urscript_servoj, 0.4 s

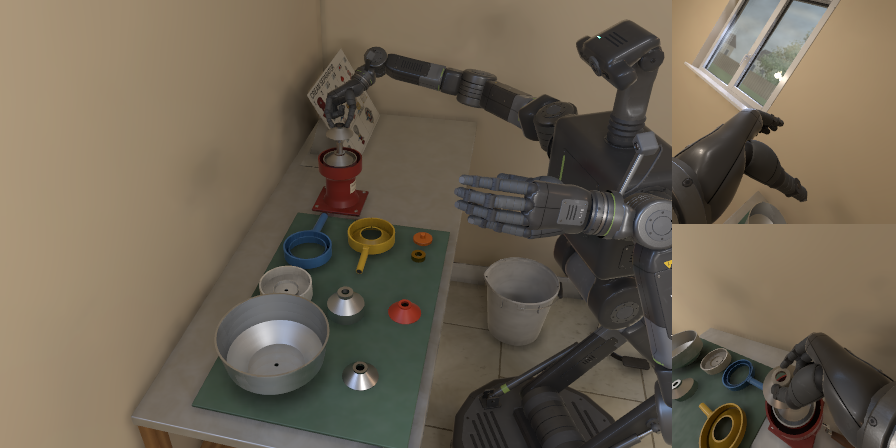R joints 69 76 -52 50 127 -71 -6, 497 -575 269, 15 72 -68, 98 -21 0, 15, tips 15 25 124, 15 67 125, 6 43 68, -10 41 60, -21 40 54. L joints 51 64 12 126 64 -65 95, 415 307 601, 66 -75 -10, -72 -59 -36, 96, tips 15 12 123, 21 -106 124, 4 -106 125, -13 -107 122, -28 -104 102. Torso joints 300. Base. Camera 718 999 1064, -10 -80 -59, -99 15 -3
servoj([1.2025, 1.3322, -0.9130, 0.8696, 2.2208, -1.2415, -0.1073]) # right
rq_move(215) # right
set_thumb([0.015, 0.025, 0.124]) # right
set_index([0.015, 0.067, 0.125]) # right
set_middle([0.006, 0.043, 0.068]) # right
set_ring([-0.010, 0.041, 0.060]) # right
set_little([-0.021, 0.040, 0.054]) # right
servoj([0.8951, 1.1091, 0.2078, 2.1971, 1.1237, -1.1285, 1.6496]) # left
rq_move(0) # left
set_thumb([0.015, 0.012, 0.123]) # left
set_index([0.021, -0.106, 0.124]) # left
set_middle([0.004, -0.106, 0.125]) # left
set_ring([-0.013, -0.107, 0.122]) # left
set_little([-0.028, -0.104, 0.102]) # left
set_torso([0.300])
set_base([0.000, 0.000, 0.0000])

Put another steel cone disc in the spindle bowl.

servoj([1.1578, 1.3235, -0.9104, 0.8356, 2.2447, -1.2279, -0.1517]) # right
rq_move(254) # right
set_thumb([0.015, 0.029, 0.123]) # right
set_index([0.015, 0.062, 0.124]) # right
set_middle([0.006, 0.044, 0.067]) # right
set_little([-0.022, 0.040, 0.054]) # right
